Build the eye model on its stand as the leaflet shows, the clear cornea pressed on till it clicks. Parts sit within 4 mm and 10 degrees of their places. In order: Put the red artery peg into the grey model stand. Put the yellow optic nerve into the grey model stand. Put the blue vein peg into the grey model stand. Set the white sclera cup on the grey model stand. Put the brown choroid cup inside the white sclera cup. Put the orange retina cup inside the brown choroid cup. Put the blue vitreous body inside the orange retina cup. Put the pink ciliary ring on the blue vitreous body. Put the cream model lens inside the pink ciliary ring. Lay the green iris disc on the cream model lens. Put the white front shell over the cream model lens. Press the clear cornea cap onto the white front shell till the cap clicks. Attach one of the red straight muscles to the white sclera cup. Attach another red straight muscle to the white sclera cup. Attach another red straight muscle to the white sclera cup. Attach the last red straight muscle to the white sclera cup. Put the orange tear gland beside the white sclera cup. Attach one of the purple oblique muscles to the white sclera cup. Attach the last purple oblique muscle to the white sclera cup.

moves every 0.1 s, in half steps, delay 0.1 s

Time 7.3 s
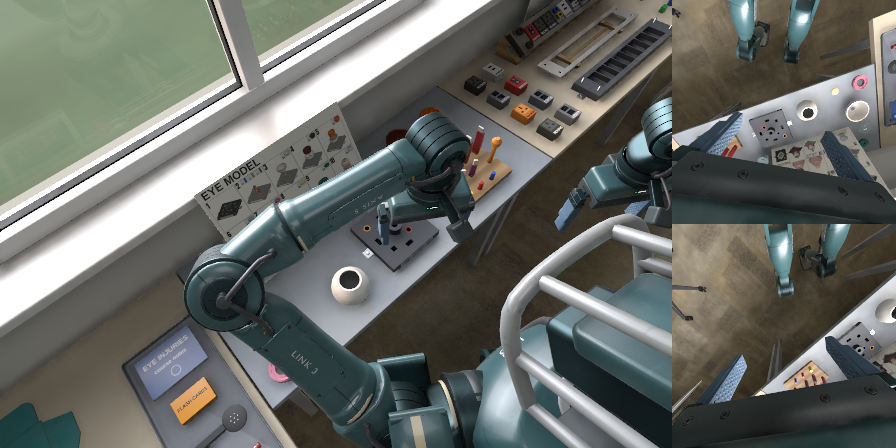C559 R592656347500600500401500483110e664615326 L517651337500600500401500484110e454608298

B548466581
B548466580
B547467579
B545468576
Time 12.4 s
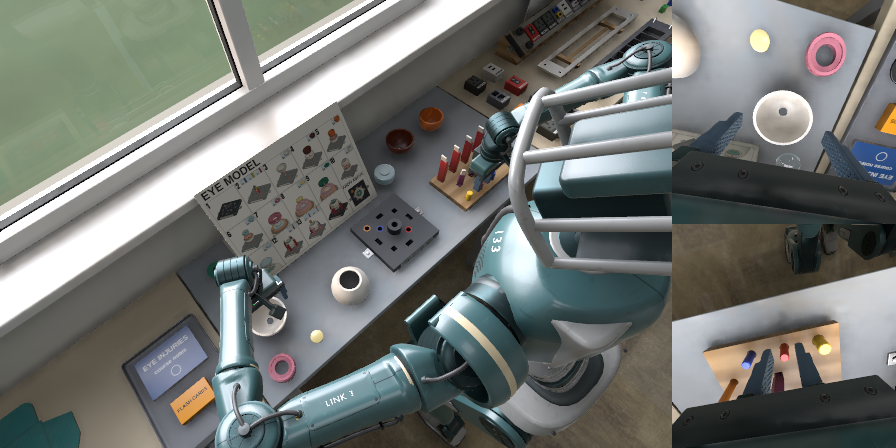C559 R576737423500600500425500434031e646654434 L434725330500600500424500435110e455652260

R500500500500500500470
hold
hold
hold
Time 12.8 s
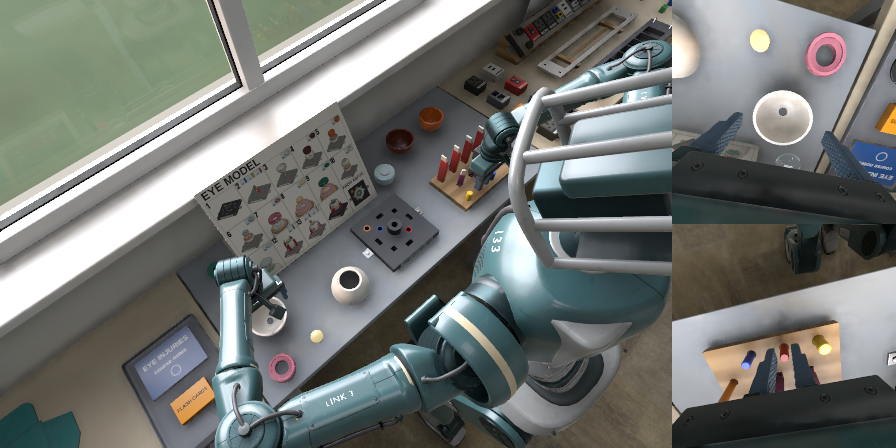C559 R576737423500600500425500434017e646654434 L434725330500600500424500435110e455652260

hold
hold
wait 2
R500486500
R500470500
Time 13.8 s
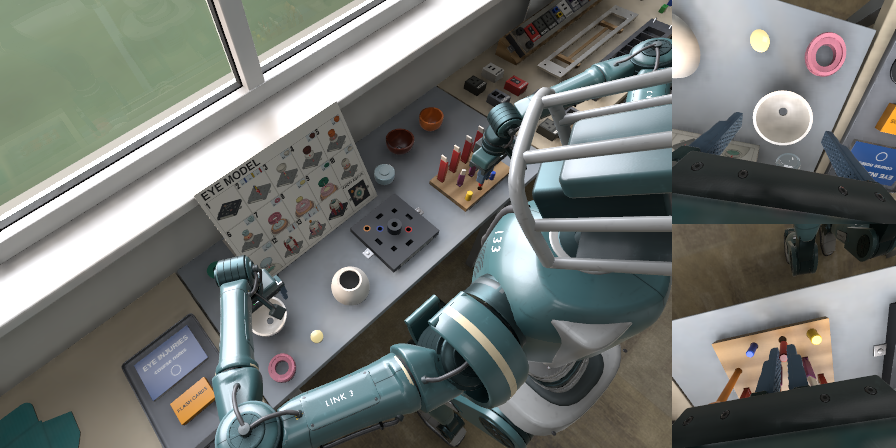C559 R575728423500600500425500434011e647652433 L434725330500600500424500435110e455652260

R406466441498474500500e382460530
R393486432498468500500e358464524
R384500429498464500500
R384506427500462502500
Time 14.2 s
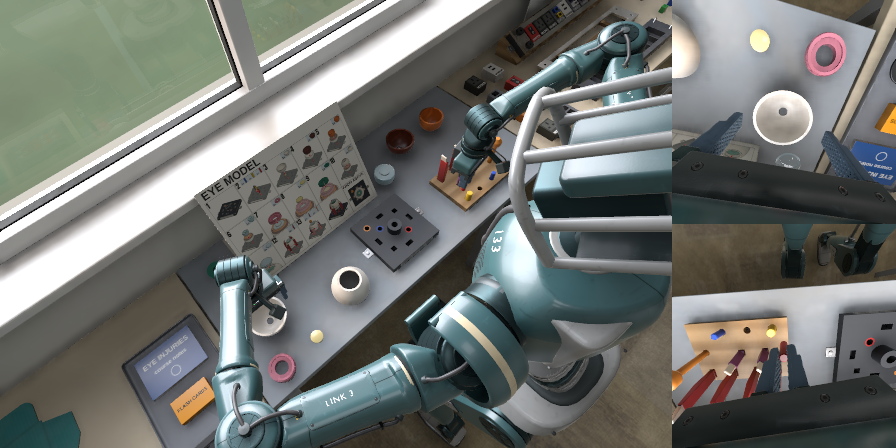C559 R557720412501600500438500421011e624644438 L434725330500600500424500435110e455652260

R386510429500464502500
R395514434498470502500
R410522445498478500500e393514472
R432528459500484502500
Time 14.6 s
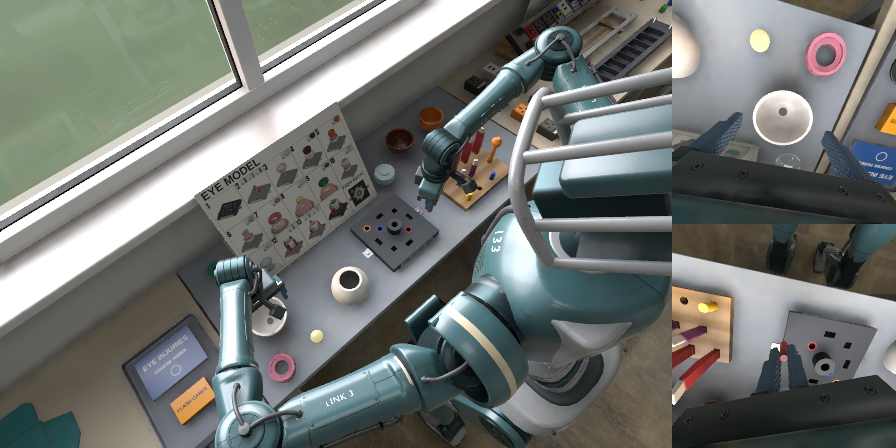C559 R534722397501600500460500408011e594645436 L434725330500600500424500435110e455652260

R459532476500490502500 L500500500
R481530488
R494518499
hold
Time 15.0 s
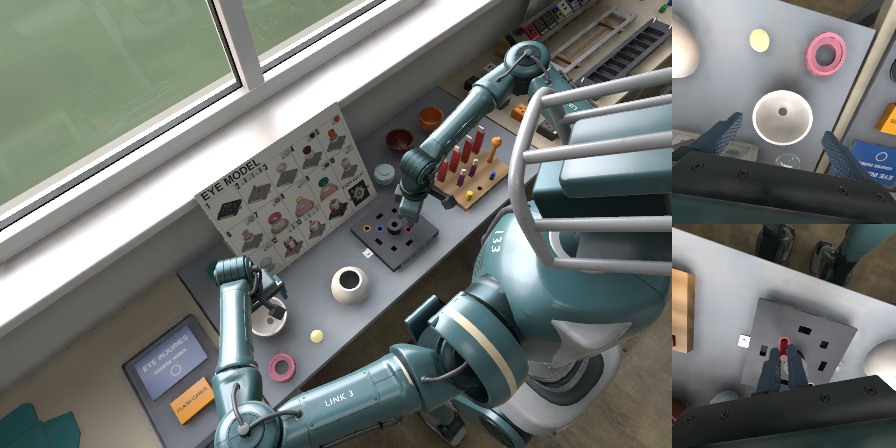C559 R524728391500600500467500405011e581649432 L434725330500600500424500435110e455652260

hold
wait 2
R498502502
R496504502
R496506502
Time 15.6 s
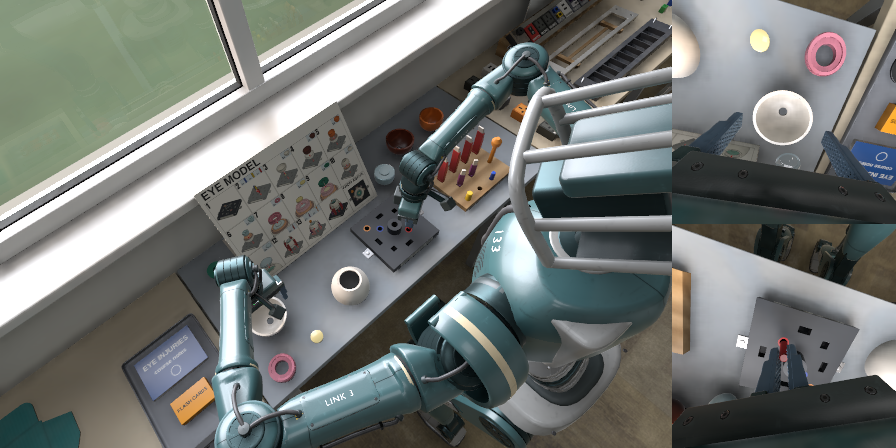C559 R523729391500600500467500405011e581649432 L434725330500600500424500435110e455652260

R498506502
R500508502
R500510500
R500512500
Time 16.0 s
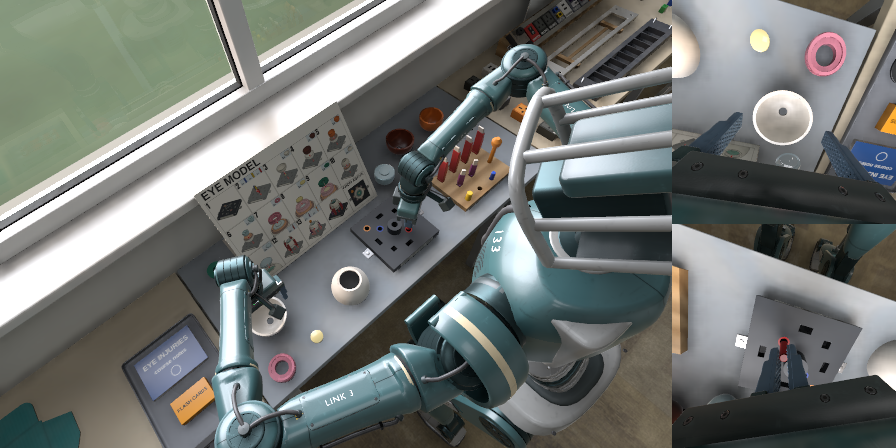C559 R523731391500600500467500405011e581650432 L434725330500600500424500435110e455652260

R500512500
R500512500
R500512500
R500512500
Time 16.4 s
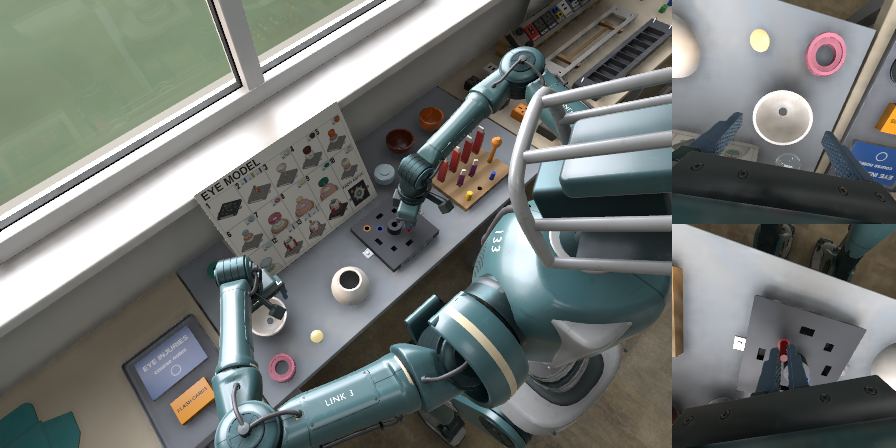C559 R523733391500600500467500405011e580651432 L434725330500600500424500435110e455652260

R500510500
R500510500
R500508500
hold
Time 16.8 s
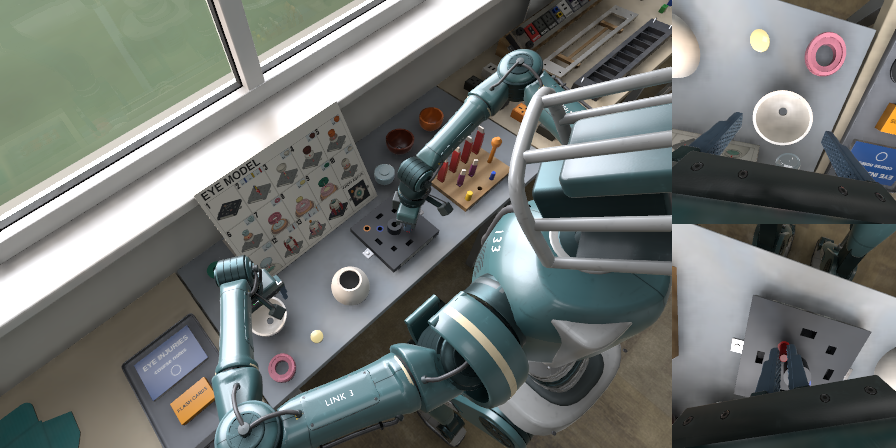C559 R523735391500600500467500405011e580653432 L434725330500600500424500435110e455652260

R500502500
hold
hold
R500500500
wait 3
R500500500500500500511
hold
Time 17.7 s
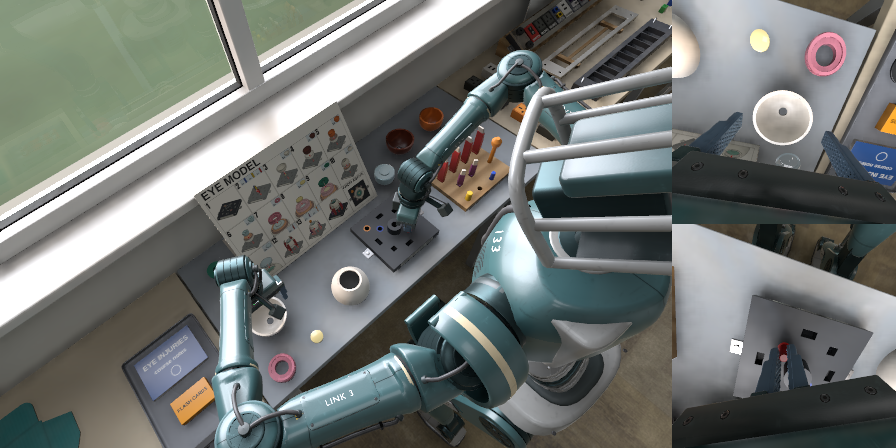C559 R523736391500600500467500405011e580653432 L434725330500600500424500435110e455652260

hold
hold
R500494500
R500480500
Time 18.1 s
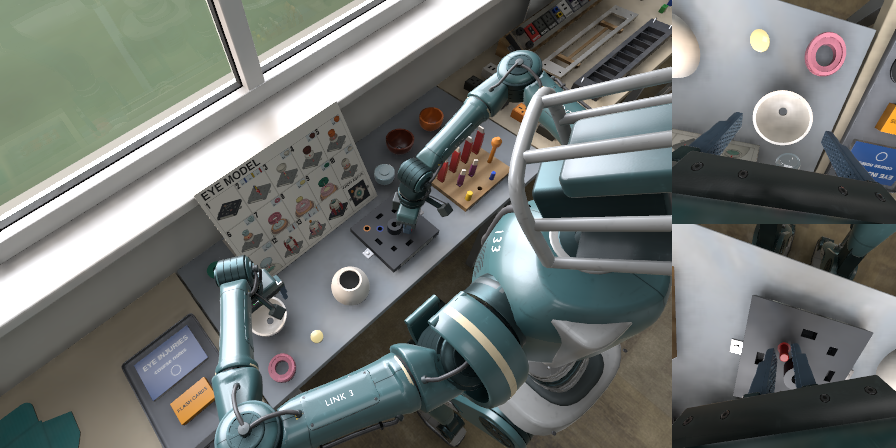C559 R523736391500600500467500405022e580653432 L434725330500600500424500435110e455652260

R504466502
R515456507
R534458519500500500512
R562474534
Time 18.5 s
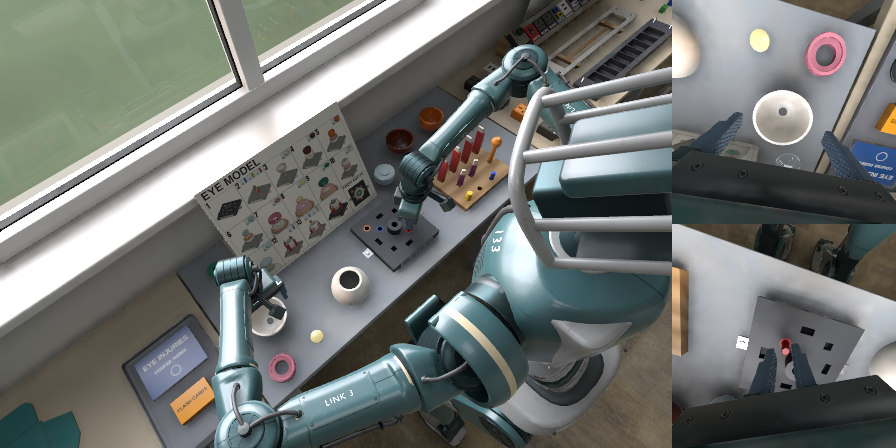C559 R524730392500600500467500405022e582650433 L434725330500600500424500435110e455652260

R587490548
R604502556e619492528
R606510558e625498520
R602512556e626504510
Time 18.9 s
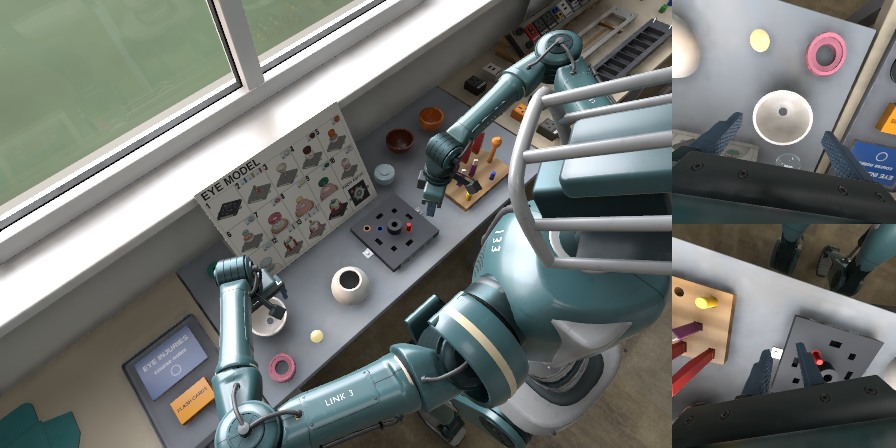C559 R541727401500600500467500406034e602647438 L434725330500600500424500435110e455652260

R594510551e614508499
R578508540e598510492
R559506532e577508490
R542504522e553506491
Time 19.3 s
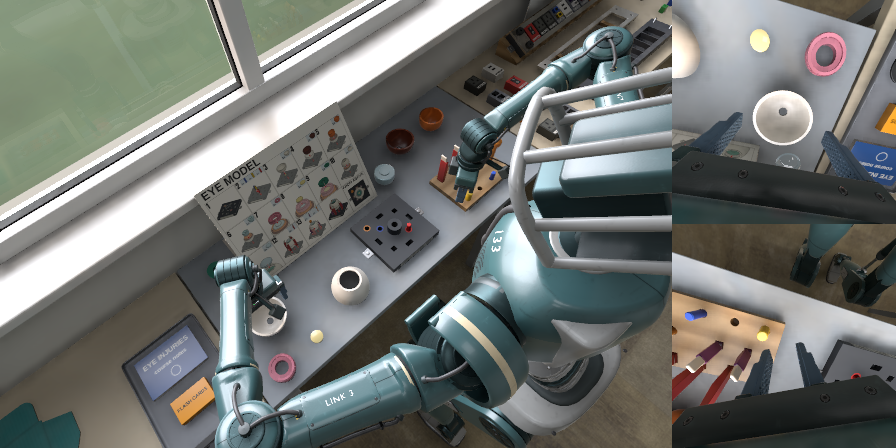C559 R560729412500600499467499405034e626648439 L434725330500600500424500435110e455652260

R523502514e534502495
R511502507
hold
hold
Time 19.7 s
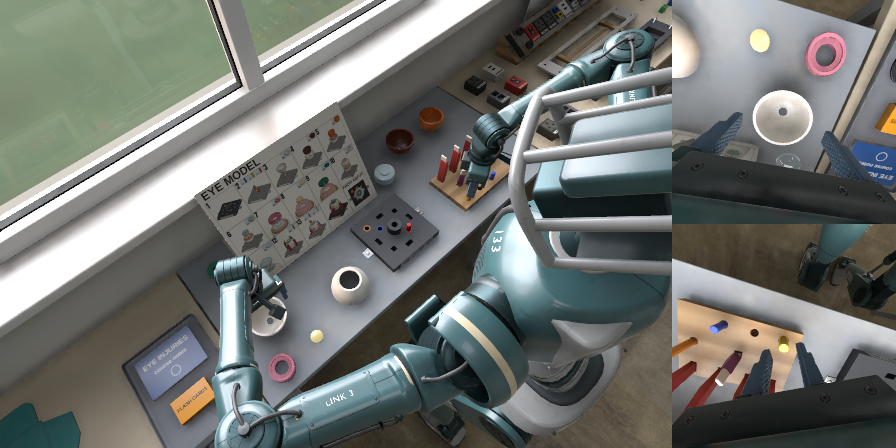C559 R567729415500600499467499405034e634649437 L434725330500600500424500435110e455652260

hold
R498514500
R498528500
R498532500
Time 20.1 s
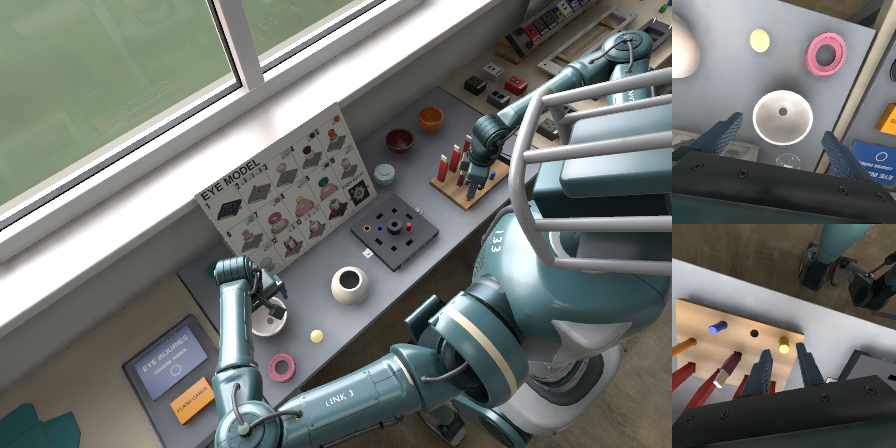C559 R567731415500600500467500405034e634650437 L434725330500600500424500435110e455652260

R498526500
R500516500
hold
hold
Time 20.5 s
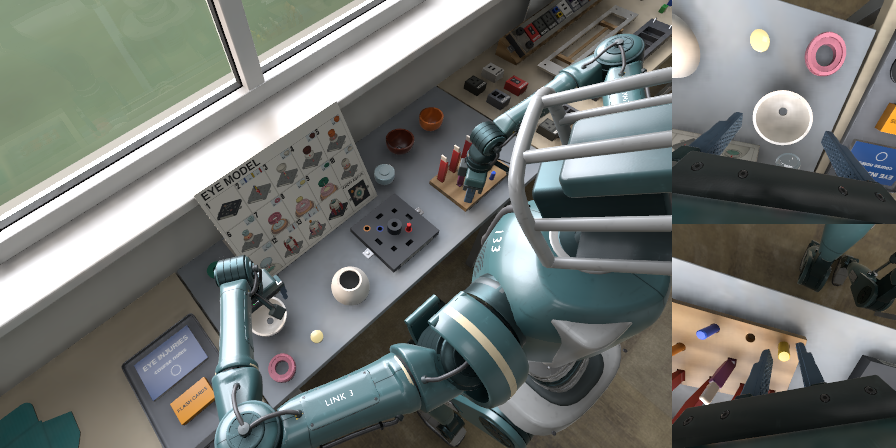C559 R566736415500600500467500405034e632652438 L434725330500600500424500435110e455652260

R500500500500500502473
hold
hold
hold
hold
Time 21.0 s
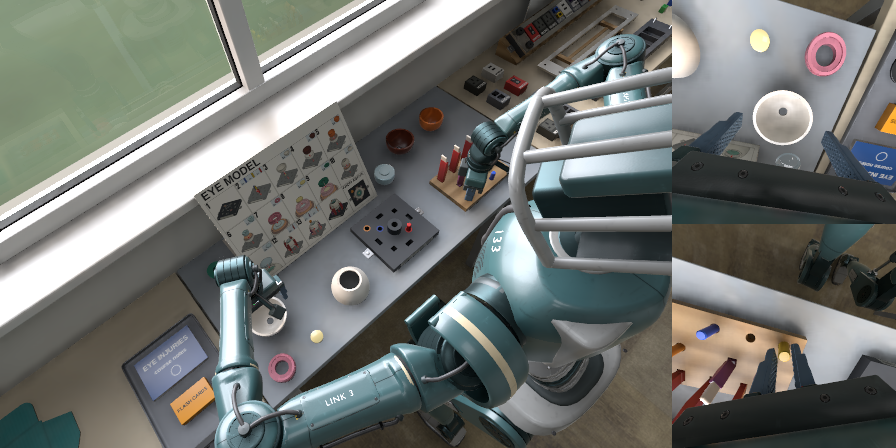C559 R566736415500600500467500405016e633652438 L434725330500600500424500435110e455652260

hold
hold
hold
R500488500
R500474500
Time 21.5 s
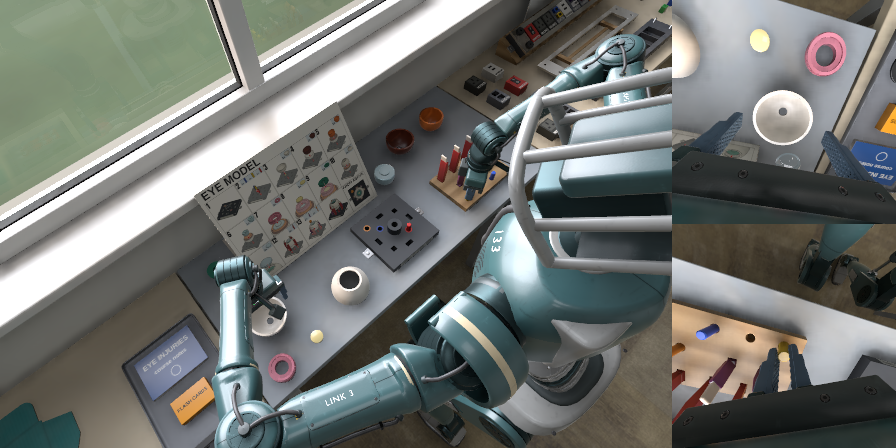C559 R566736415500600500467500405015e633652438 L434725330500600500424500435110e455652260

R496462498
R487456495
R460456482500500498500
R429460469e413466511
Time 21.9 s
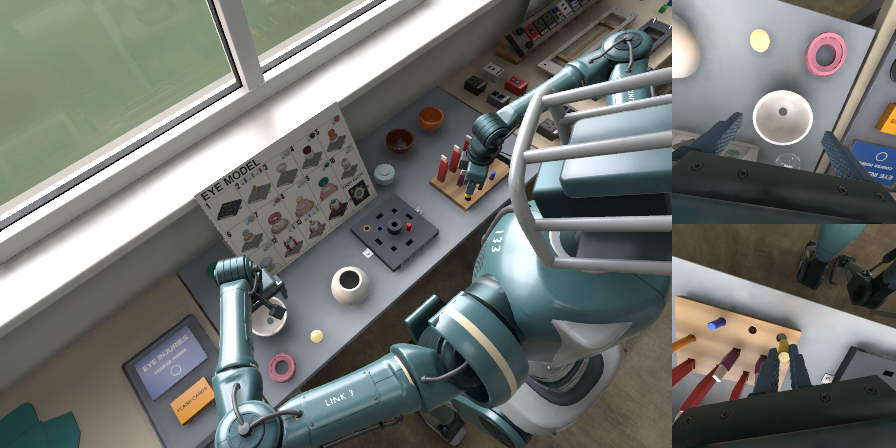C559 R564727414499600500467500406015e633650437 L434725330500600500424500435110e455652260

R404470459e382466508
R391478453
R384482447
R384484447
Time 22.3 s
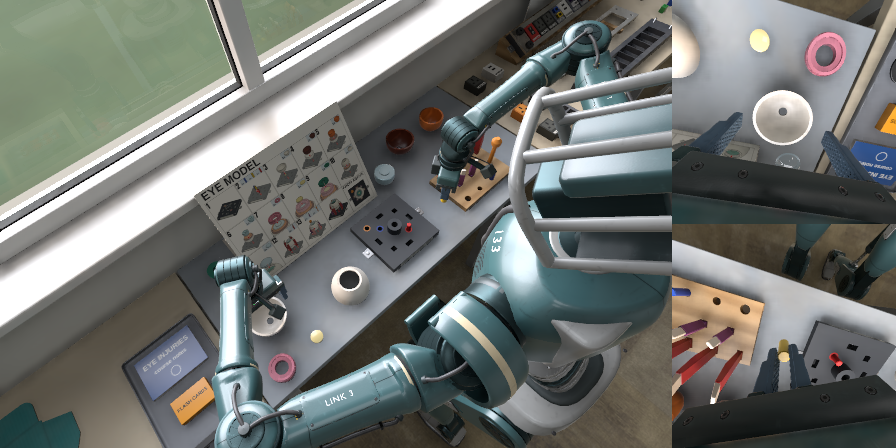C559 R544721405501600500467500406015e611644439 L434725330500600500424500435110e455652260

R389488451
R397492454
R414502462e416502466
R433514471
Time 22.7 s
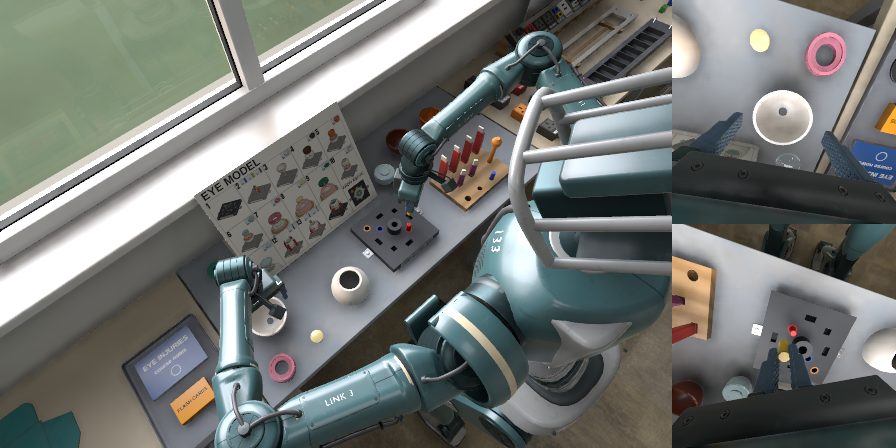C559 R521719395501600500467500406015e586644433 L434725330500600500424500435110e455652260

R460522484
R481524492
R494516499
hold
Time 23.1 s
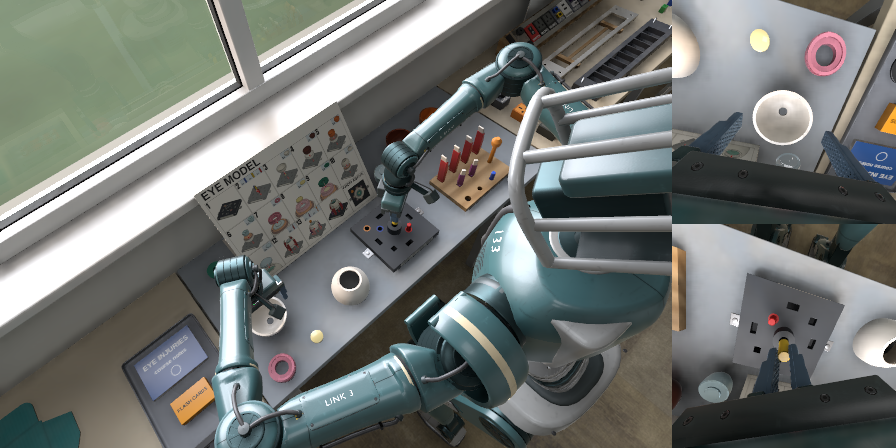C559 R514723392500600500467500406015e576646429 L434725330500600500424500435110e455652260

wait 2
R500502502
R500504502502500500500
R500506502
R500508500
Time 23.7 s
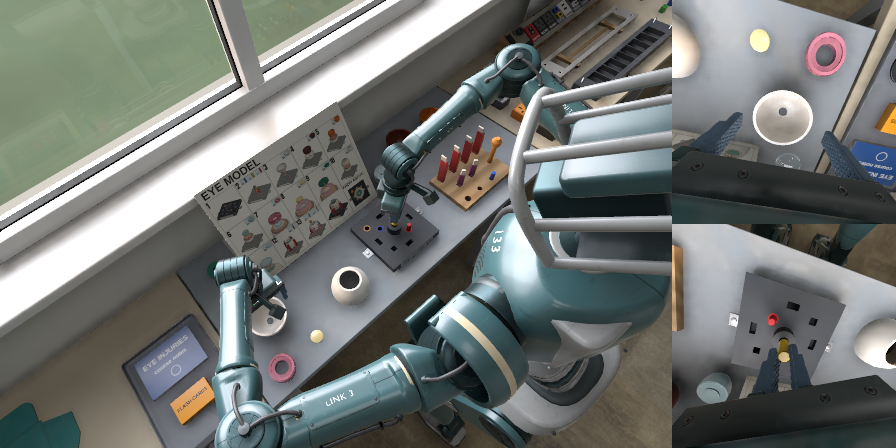C559 R513724392500600500467500406015e575647429 L434725330500600500424500435110e455652260

R500510500
R500512500
R500510500
R500510500
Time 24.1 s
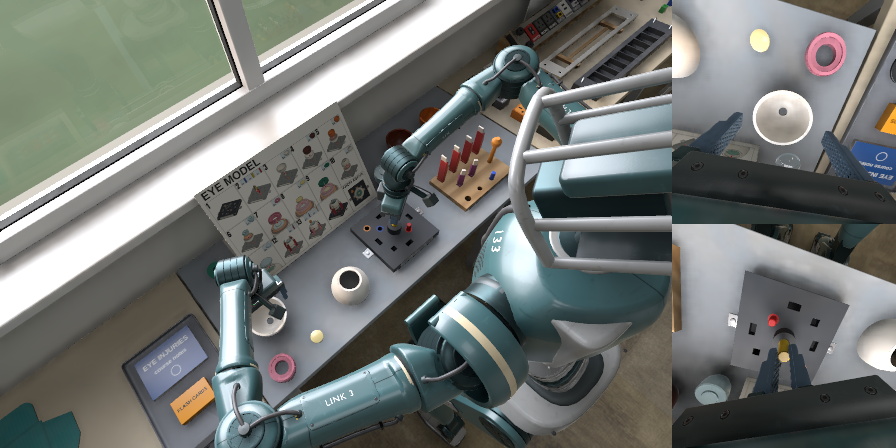C559 R513726392500600501467501406015e575648429 L434725330500600500424500435110e455652260

R500510500
R500512500
R500510500
R500510500
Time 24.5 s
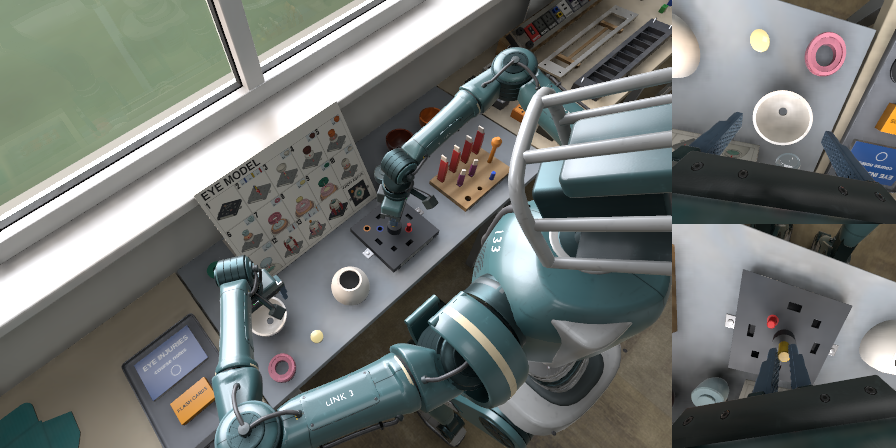C559 R513728392500600501467501406015e575649429 L434725330500600500424500435110e455652260

R500510500
R500510502
R500510502
R500510500
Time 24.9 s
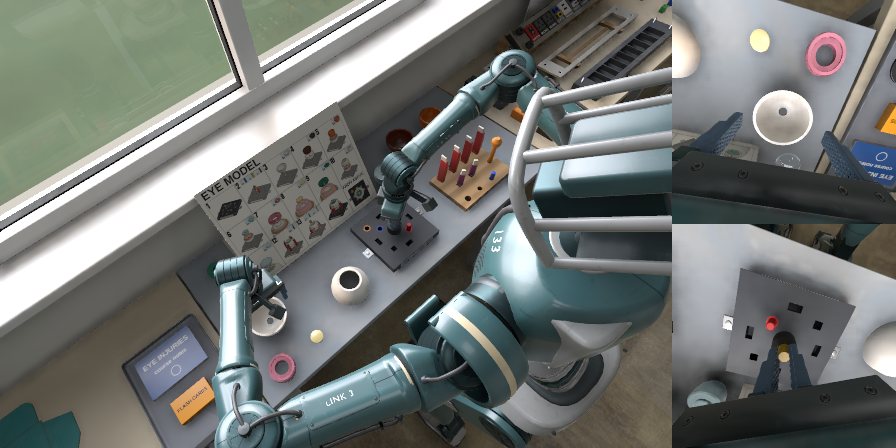C559 R513730392500600501467501406015e574650429 L434725330500600500424500435110e455652260

R500508500
R500504500
R500502500
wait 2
R500502500500500500511
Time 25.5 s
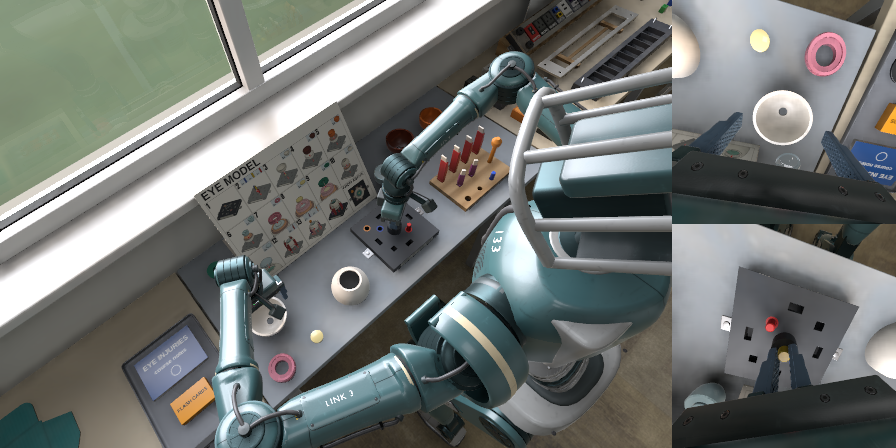C559 R513732392500600501467501406015e574651429 L434725330500600500424500435110e455652260

hold
hold
hold
R500492500
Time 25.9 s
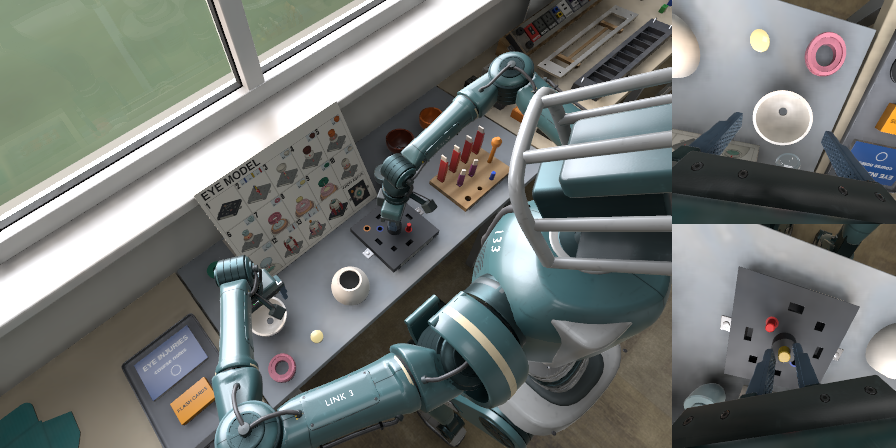C559 R513732392500600501467501406026e574651429 L434725330500600500424500435110e455652260

R500478500
R509462505500502500500
R521450514500504500500
R547450527500510500504
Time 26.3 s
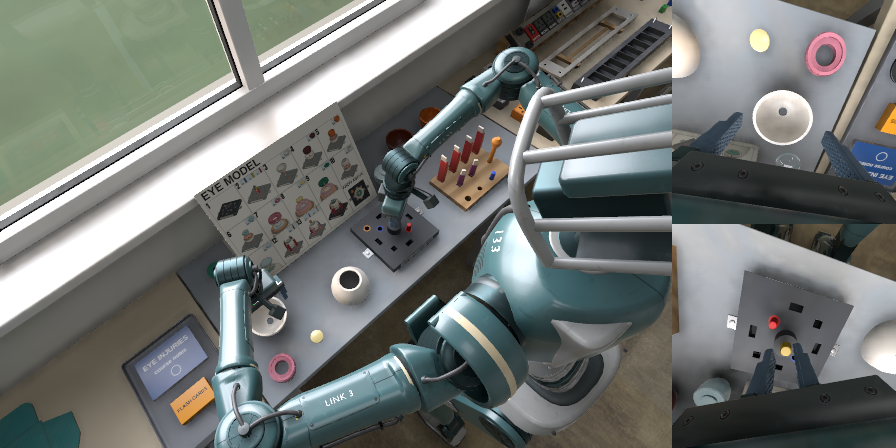C559 R515726393500600501466501406026e575649429 L434725330500600500424500435110e455652260

R577458543500518500500
R598468553500526500500e608470535
R606476558500532500500e622476530
R608478560500534498500e627482522
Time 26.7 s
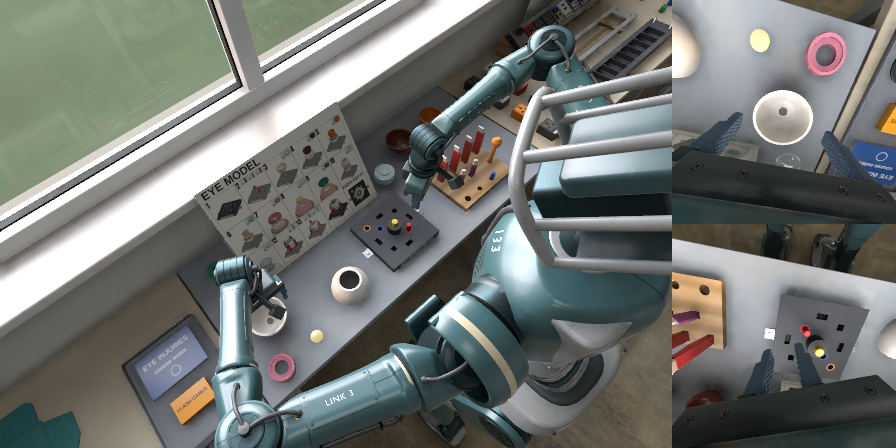C559 R531718402499600501453500412030e592643435 L434725330500600500424500435110e455652260

R610482559498536498500
R611482561498538498500
R611484561500538498500
R609490562500536498500
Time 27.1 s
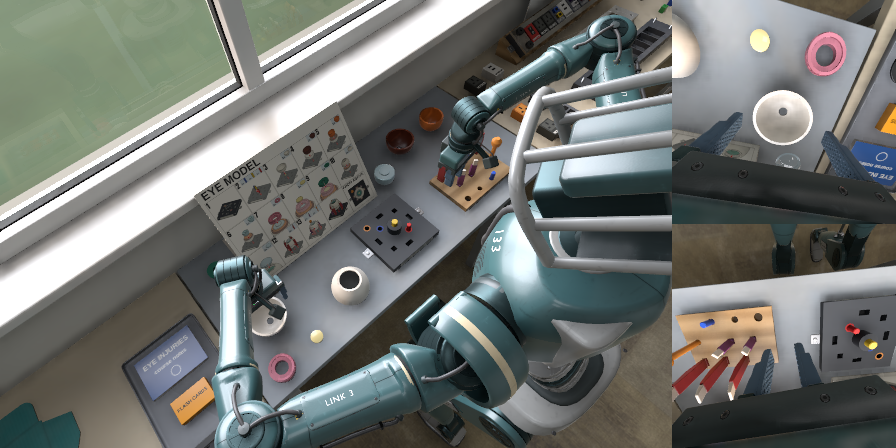C559 R554714415499600500431499427030e621641438 L434725330500600500424500435110e455652260

R609502562500536498500e629524465
R604518558500534498500
R594538551502528498500
R574554541502522498500
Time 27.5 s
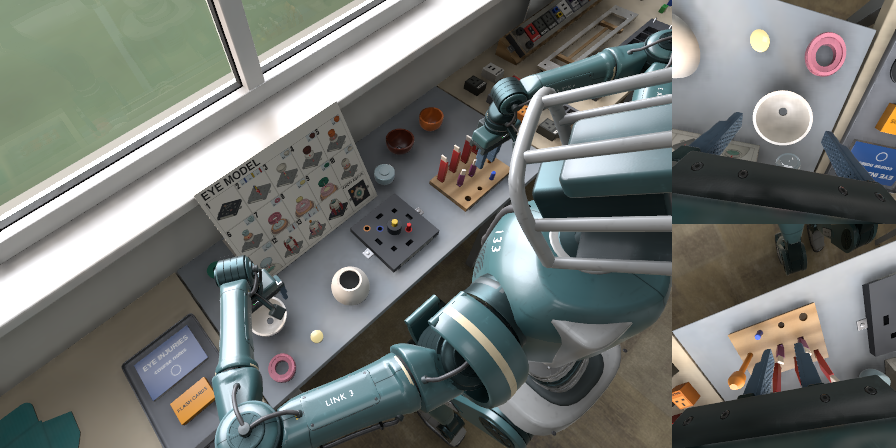C559 R577715427499600499415499447030e649647431 L434725330500600500424500435110e455652260

R545560526500516498500
R521554514500510498500
R509542507
R504526502500502500500
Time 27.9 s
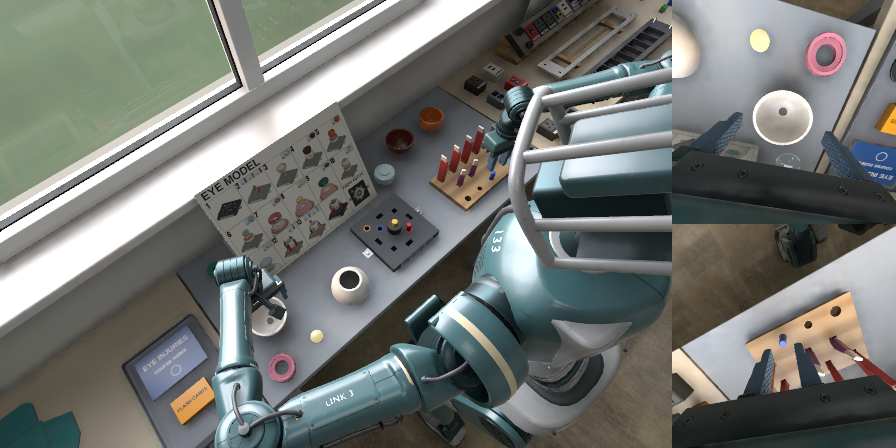C559 R585727431500600499410500456030e658654427 L434725330500600500424500435110e455652260

hold
hold
hold
hold
R500508500502500500500
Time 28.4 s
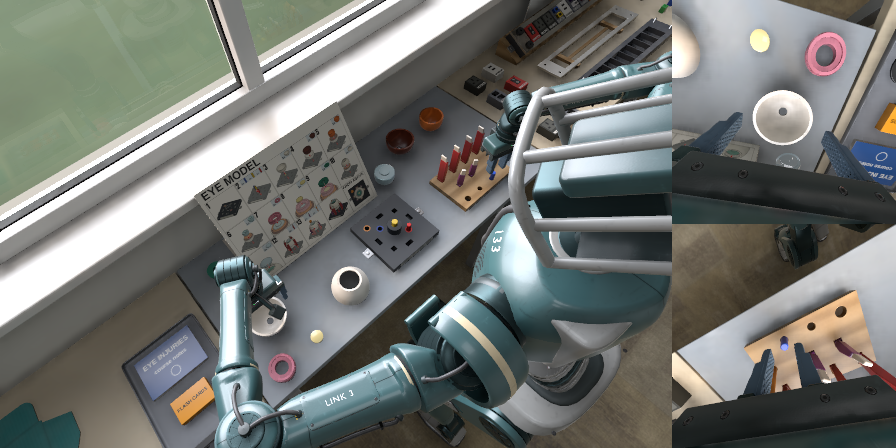C559 R586729431500600499410500456030e658655427 L434725330500600500424500435110e455652260

R498518500
R500526498
R500530500
R500526500500502500500e494512505
